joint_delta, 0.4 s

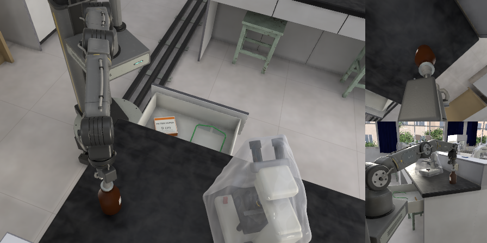R joints 26 67 -10 29 10 68 -29, 697 -349 316, 26 -14 -96, -5 -99 13, 0. Torso joints 435. Camera 1067 -474 1094, -43 46 -78, 64 76 9

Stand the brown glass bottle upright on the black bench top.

R502508500490500502500540
